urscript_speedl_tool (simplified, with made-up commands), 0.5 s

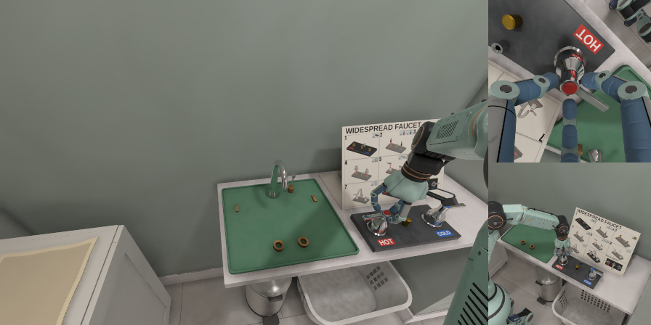R 430 494 377, 0 100 0, -95 0 -31, 31, tips 0 -23 146, 20 12 146, -21 12 147. Base. Camera 604, 0 63 78, 100 0 0

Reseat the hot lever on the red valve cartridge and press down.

speedl(in_tool([-0.001, 0.002, -0.022, 0.00, 0.00, 0.00]), a=5)
rq_move(198)
set_thumb([0.000, 0.000, 0.000])
set_index([0.000, 0.000, 0.000])
set_middle([0.000, 0.000, 0.000])
set_base([0.000, 0.000, 0.000])
